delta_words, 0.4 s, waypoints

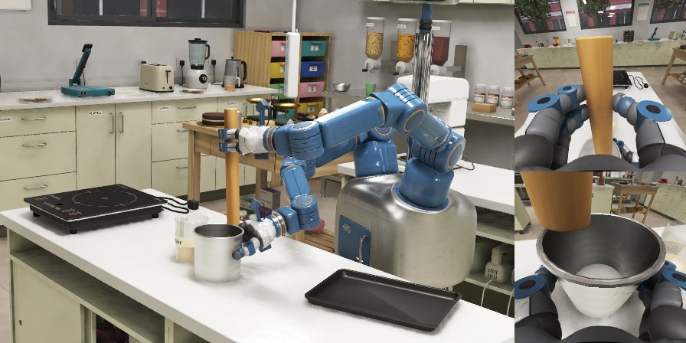R -45 576 1770, -86 32 -39, -41 0 91, 100, tips 0 -62 117, 15 63 118, -15 58 118. L -44 305 1751, -73 12 67, 67 1 74, 25, tips 0 24 115, 15 -24 117, -15 -24 117. Camera 650, 1 21 98, 100 -4 0

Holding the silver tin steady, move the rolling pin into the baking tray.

R right 0 tipaway 0 close 15t500517502i500485502m500486501 L right 73 down 11 near 7 tipnear 12 cw 2 tipright 10 close 15t500485491i500514494m500513494
